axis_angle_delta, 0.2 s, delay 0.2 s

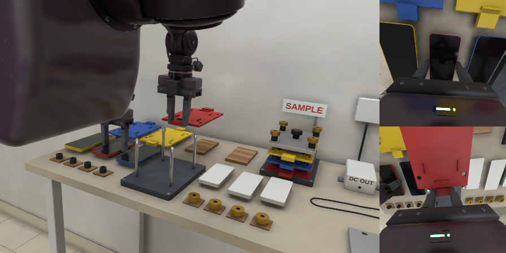R 495 13 141, 0 0 -100, 1 -100 0, 33. L 493 235 23, 0 0 -100, 1 -100 0, 65. Base. Camera -201 -371 354, 86 43 -28, 46 -89 6

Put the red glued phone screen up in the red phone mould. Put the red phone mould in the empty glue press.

right position: -9.2 -0.7 0.0; rotation: 0.43 0.89 -0.17 0.2; gripper: 0.0
left position: 0.0 0.0 0.0; rotation: -0.62 0.71 -0.32 0.1; gripper: 5.5
base: 0.0 0.0 0.0
